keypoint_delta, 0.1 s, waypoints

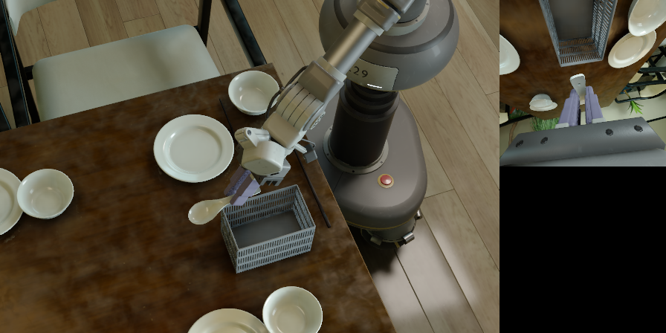R 28 1361 766, -49 80 -35, 46 -10 -88, 14. Camera 1563, 3 85 52, 100 -4 0

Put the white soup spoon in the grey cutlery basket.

R586522501503503513488508536
